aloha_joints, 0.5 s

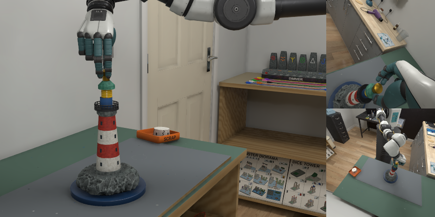R joints 78 16 35 43 -108 -75, 627 -298 1146, -1 0 -100, 27 96 0, 28, tips 15 25 125, 24 69 125, 6 69 125, -10 40 66, -21 39 59. Torso joints 432. Base. Camera 764 613 1268, -28 -93 -22, -96 29 1
[1.364, 0.284, 0.607, 0.745, -1.881, -1.301, 0.29, 0.015, 0.025, 0.125, 0.024, 0.069, 0.125, 0.006, 0.069, 0.125, -0.010, 0.040, 0.066, -0.021, 0.039, 0.059, 0.432, 0.000, 0.000, 0.000]

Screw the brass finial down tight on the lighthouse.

[1.288, 0.290, 0.760, 0.758, -1.885, -1.181, 0.17, 0.015, 0.028, 0.124, 0.024, 0.061, 0.125, 0.006, 0.060, 0.125, -0.010, 0.040, 0.065, -0.021, 0.039, 0.059, 0.432, 0.000, 0.000, 0.000]
